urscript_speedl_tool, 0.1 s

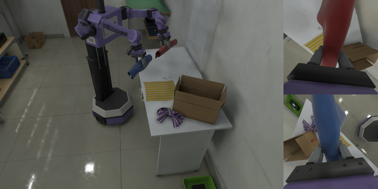R -12 744 1114, 18 98 -10, -84 21 50, 50. L 195 763 1397, 24 95 -19, 76 -31 -57, 50. Base. Camera 1102, -1 68 73, 100 1 0

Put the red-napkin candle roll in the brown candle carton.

speedl(in_tool([0.000, 0.000, 0.000, 0.00, 0.00, 0.00]), a=5) # right
rq_move(147) # right
speedl(in_tool([0.000, 0.000, 0.000, 0.00, 0.00, 0.00]), a=5) # left
rq_move(147) # left
set_base([0.000, 0.000, -0.13])
